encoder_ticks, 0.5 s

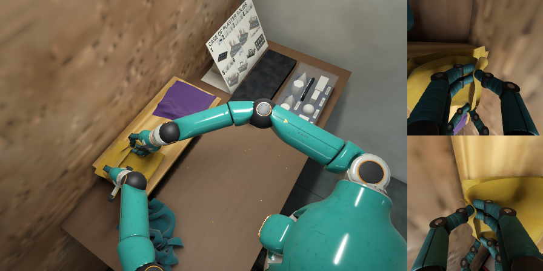R joints 102 30 -92 56 -103 40 57, 738 -12 204, 67 24 -71, -73 2 -68, 0, tips 0 -9 143, 12 4 145, -12 4 146. L joints 110 40 -110 70 -106 38 78, 729 113 206, 70 -6 -71, 71 15 69, 0, tips 0 7 143, 12 -9 145, -12 -9 146. Torso joints 478. Base. Camera 216 242 1121, 31 -41 -86, -83 -55 -4
3214,2389,1000,2690,878,2503,2693,0,0,-9,143,12,4,145,-12,4,146,3305,2503,799,2841,840,2483,2938,0,0,7,143,12,-9,145,-12,-9,146,478,0,0,2048

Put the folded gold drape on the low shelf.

3164,2300,1023,2518,924,2465,2573,0,0,10,132,12,-11,137,-12,-13,136,3242,2445,809,2722,854,2444,2885,0,0,-10,133,12,7,138,-12,8,138,478,0,0,2048
